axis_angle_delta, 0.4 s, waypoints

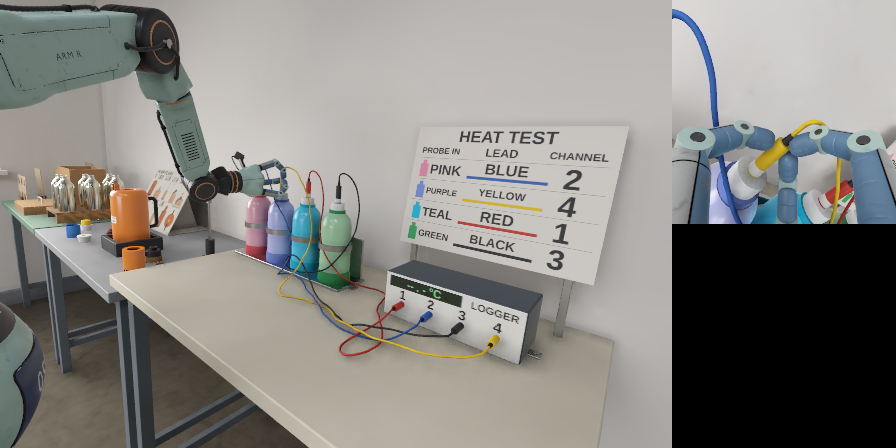R 652 381 256, 100 2 3, 1 -97 23, 13, tips 0 -18 132, 9 9 131, -8 9 131. Base. Camera 97 -516 345, 63 75 -20, 77 -64 6

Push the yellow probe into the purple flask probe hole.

position: -2.0 0.1 0.4; rotation: -0.67 -0.66 0.33 0.2; gripper: 5.4; thumb: 0.0 -1.6 0.3; index: 2.1 0.9 0.4; middle: -2.2 0.8 0.4
base: 0.0 0.0 0.0
